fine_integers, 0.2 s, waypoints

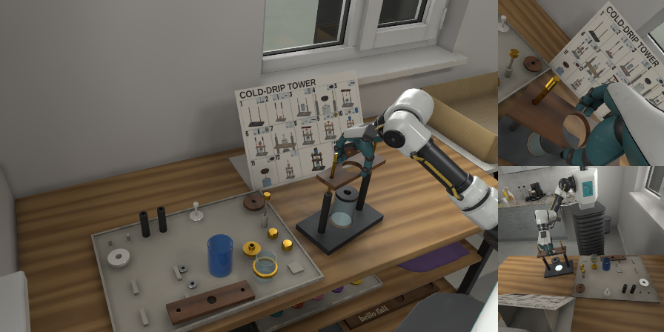R 477 -384 203, -1 -1 -100, 99 -12 -1, 54, tips 14 12 124, 24 81 125, 6 81 125, -10 43 56, -22 42 51. Base. Camera 63 412 825, 56 -58 -60, -70 -71 4
47736,-38365,20311,-23446,-20882,194,5425,1442,1175,12438,2382,8091,12519,591,8109,12516,-1031,4311,5603,-2205,4204,5119,0,0,0

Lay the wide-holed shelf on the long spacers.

47745,-38401,19124,-23453,-20875,201,3982,1626,3823,11949,2265,6705,12353,623,6689,12208,-1065,4266,5554,-2139,4116,5193,-9,-11,-2
